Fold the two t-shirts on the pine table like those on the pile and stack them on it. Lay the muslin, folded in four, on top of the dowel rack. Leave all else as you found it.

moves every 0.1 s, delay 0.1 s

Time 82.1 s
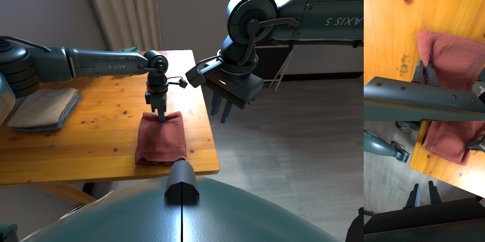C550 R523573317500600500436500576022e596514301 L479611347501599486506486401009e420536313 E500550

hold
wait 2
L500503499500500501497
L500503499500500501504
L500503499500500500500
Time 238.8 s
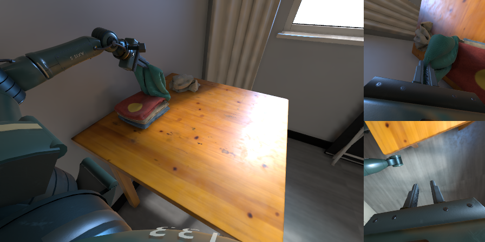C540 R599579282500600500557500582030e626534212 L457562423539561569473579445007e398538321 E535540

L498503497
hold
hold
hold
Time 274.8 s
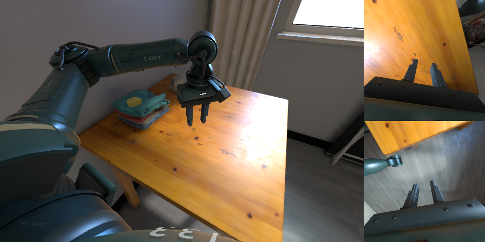C540 R599579282500600500557500582030e626534212 L511578343500600500404500470034e436533343 E535540

hold
L499500500500500500500
L500500500
B500498503
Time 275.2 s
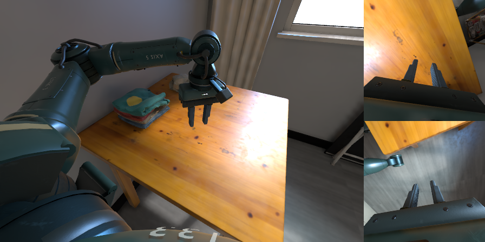C540 R599578282500600500557500582030e625534212 L511577342500600500404500474034e437532343 E535540

B499495508
B498491513
B498487518
B497483524
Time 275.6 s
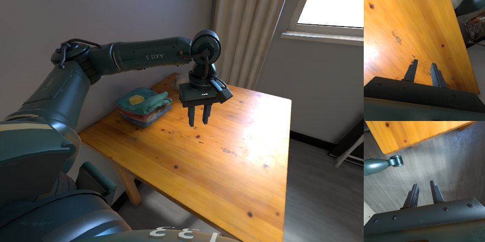C540 R599578282500600500557500582030e625534212 L511577342500600500404500474034e437532344 E535540

B497480529
B497477533
B496474537
B496471541
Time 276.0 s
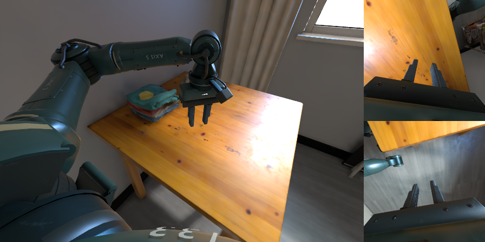C540 R599579282500600500557500582030e624534211 L511577342500600500404500474034e437532345 E535540

B495468545
B495466548
B495465551
B496464553
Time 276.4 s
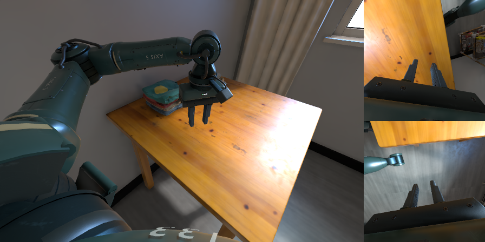C540 R599578282500600500557500582030e626534212 L511577342500600500404500474034e437532343 E535540

B495462554
B495461555
B495461557
B495461556
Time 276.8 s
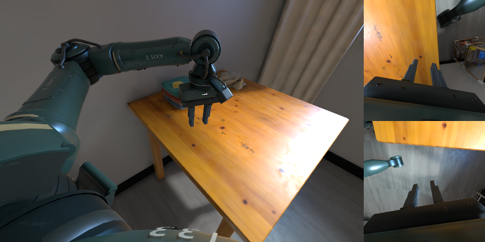C540 R599578282500600500557500582030e624534211 L511577342500600500404500474034e438532346 E535540

B495461555
B495462554
B495463553
B495465550
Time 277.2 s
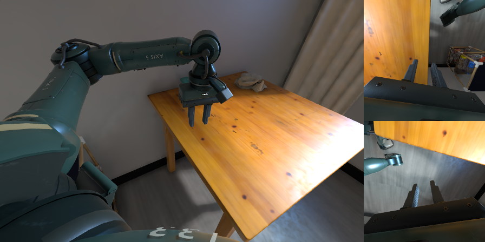C540 R599579282500600500557500582030e624534211 L511577342500600500404500474034e438532346 E535540

B496467548
B496470545
B496472541
B496474537
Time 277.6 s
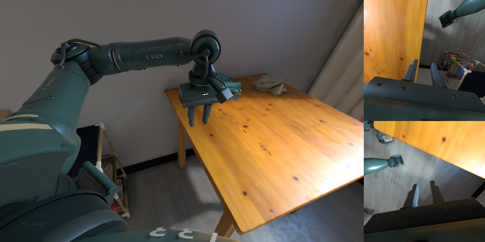C540 R598579282500600500557500582030e624534211 L511577342500600500404500474034e437532345 E535540

B497477533
B497480528
B497484523
B498488518
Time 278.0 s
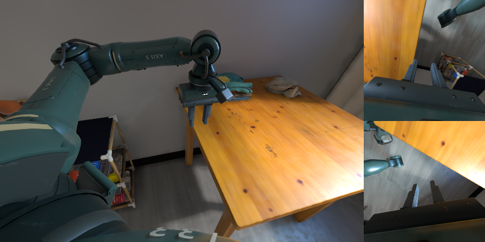C540 R599579282500600500557500582030e625534212 L511577342500600500404500474034e437532344 E535540

B499492512
B499495507
hold
B500497505
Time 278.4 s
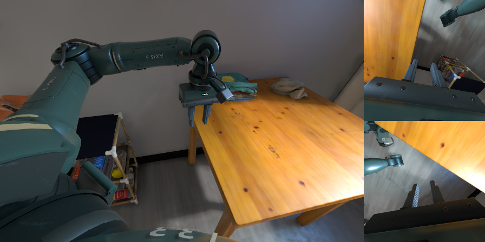C540 R598579282500600500557500582030e625534212 L511577342500600500404500474034e437532343 E535540

B501493510
B502489517
B503485523
B504481529
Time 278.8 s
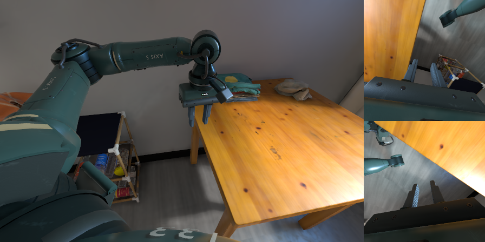C540 R599579282500600500557500582030e625534211 L511577342500600500404500474034e437532344 E535540

B504478534
B505475538
B506472543
B507469547
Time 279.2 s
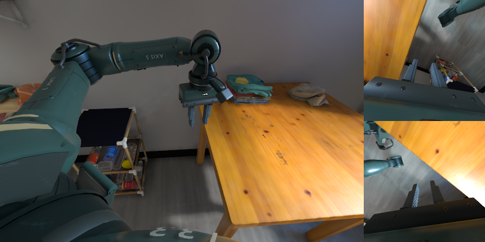C540 R599578282500600500557500582030e624534211 L511577342500600500404500474034e437532345 E535540

B507467551
B507465554
B508464556
B508463557
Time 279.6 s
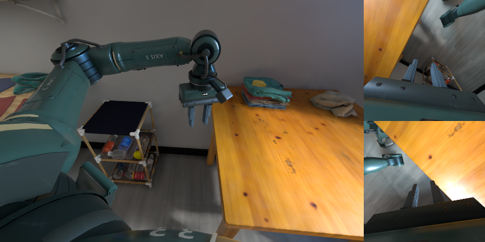C540 R599578282500600500557500582030e623534210 L511577342500600500404500474034e437532345 E535540

B509463558
B509462559
B508462559
B508463557
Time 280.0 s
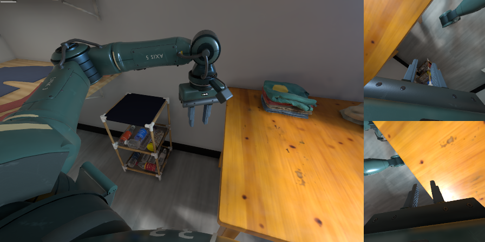C540 R599579282500600500557500582030e623534210 L511577342500600500404500474034e437532345 E535540

B508464555
B508465554
B507467551
B506470548
